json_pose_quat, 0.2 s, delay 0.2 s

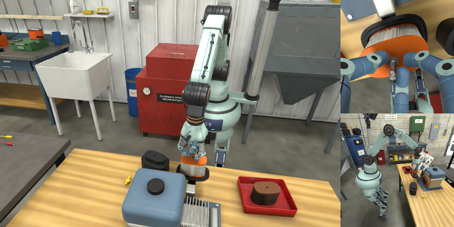R 521 -11 198, -1 0 -100, -64 -77 0, 17, tips 0 -21 147, 15 9 146, -3 10 141. Base. Camera 1132 89 740, -82 -26 -51, -30 95 1
{"arm": {"position": [0.521, -0.011, 0.198], "rotation": [0.000, -0.939, 0.343, 0.004], "gripper": 0.017, "thumb": [0.000, -0.021, 0.147], "index": [0.015, 0.009, 0.146], "middle": [-0.003, 0.010, 0.141]}, "base": [0.000, 0.000, 0.000]}

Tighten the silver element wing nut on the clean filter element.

{"arm": {"position": [0.524, -0.014, 0.197], "rotation": [0.000, -0.929, 0.369, 0.003], "gripper": 0.013, "thumb": [0.000, -0.015, 0.145], "index": [0.012, 0.007, 0.145], "middle": [-0.012, 0.007, 0.145]}}
